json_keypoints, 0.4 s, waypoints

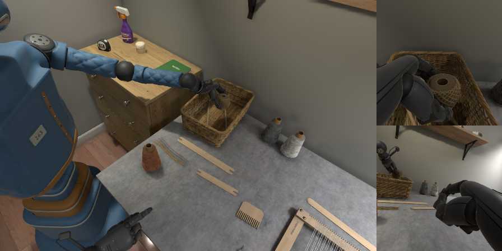R 491 -272 117, 32 64 -70, 81 20 56, 0, tips 35 77 94, 29 110 121, 6 40 65, -13 37 59. L 814 280 159, 59 -26 -76, -40 -92 0, 50, tips 17 -14 124, 27 -81 125, 6 -81 125, -14 -43 57. Camera 632 -496 822, 2 68 -74, 100 1 4
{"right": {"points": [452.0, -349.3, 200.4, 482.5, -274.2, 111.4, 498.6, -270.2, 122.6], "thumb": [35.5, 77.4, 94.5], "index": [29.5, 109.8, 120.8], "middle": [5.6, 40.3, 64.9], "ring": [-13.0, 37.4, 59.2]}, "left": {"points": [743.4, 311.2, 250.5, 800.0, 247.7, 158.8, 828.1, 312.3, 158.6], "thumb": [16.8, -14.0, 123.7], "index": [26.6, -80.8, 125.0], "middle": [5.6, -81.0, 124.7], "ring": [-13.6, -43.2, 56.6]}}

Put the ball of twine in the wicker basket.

{"right": {"points": [451.9, -349.7, 200.4, 482.4, -274.5, 111.4, 498.5, -270.5, 122.5], "thumb": [35.1, 77.3, 94.4], "index": [29.4, 109.8, 120.9], "middle": [5.6, 40.0, 65.0], "ring": [-12.8, 37.4, 59.1]}, "left": {"points": [743.1, 311.3, 170.0, 803.4, 255.0, 78.5, 825.4, 306.3, 78.5], "thumb": [17.6, -23.6, 122.8], "index": [26.8, -76.2, 124.8], "middle": [5.6, -76.2, 123.8], "ring": [-13.5, -43.3, 56.7]}}
